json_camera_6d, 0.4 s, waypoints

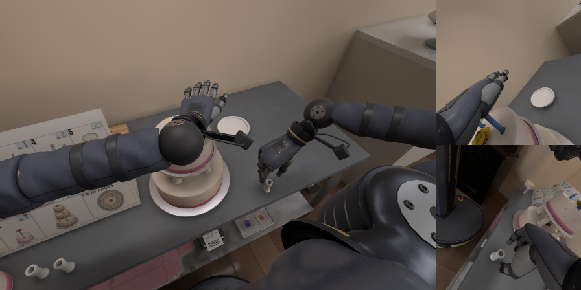R 159 94 590, 0 66 75, -91 31 -26, 26, tips 15 18 124, 15 75 126, 7 43 74, -10 40 66, -22 39 60. L -25 -60 530, 5 22 97, -9 97 -22, 30, tips 55 -104 75, 26 -143 97, 4 -153 102, -17 -145 97, -40 -123 85. Base. Head -35 49. Camera 584, 0 -66 -75
{"right": {"position": [0.159, 0.094, 0.590], "rotation": [0.408, 0.687, -0.601, -0.913, 0.311, -0.265], "gripper": 0.026, "thumb": [0.015, 0.018, 0.124], "index": [0.015, 0.075, 0.126], "middle": [0.007, 0.043, 0.074], "ring": [-0.010, 0.040, 0.066], "little": [-0.022, 0.039, 0.060]}, "left": {"position": [-0.025, -0.060, 0.530], "rotation": [0.994, 0.080, -0.069, -0.093, 0.971, -0.219], "gripper": 0.030, "thumb": [0.055, -0.104, 0.075], "index": [0.026, -0.143, 0.097], "middle": [0.004, -0.153, 0.102], "ring": [-0.017, -0.145, 0.097], "little": [-0.040, -0.123, 0.085]}, "base": [0.000, 0.000, 0.000], "head": [-0.610, 0.854]}

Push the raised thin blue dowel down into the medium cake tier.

{"right": {"position": [0.159, 0.094, 0.590], "rotation": [0.408, 0.687, -0.601, -0.913, 0.311, -0.264], "gripper": 0.026, "thumb": [0.015, 0.018, 0.124], "index": [0.015, 0.075, 0.126], "middle": [0.007, 0.044, 0.074], "ring": [-0.010, 0.040, 0.066], "little": [-0.021, 0.039, 0.059]}, "left": {"position": [-0.025, -0.038, 0.556], "rotation": [0.994, 0.080, -0.069, -0.093, 0.971, -0.219], "gripper": 0.030, "thumb": [0.055, -0.104, 0.075], "index": [0.026, -0.143, 0.097], "middle": [0.004, -0.153, 0.102], "ring": [-0.018, -0.145, 0.097], "little": [-0.040, -0.123, 0.085]}, "base": [0.000, 0.000, 0.000], "head": [-0.609, 0.854]}
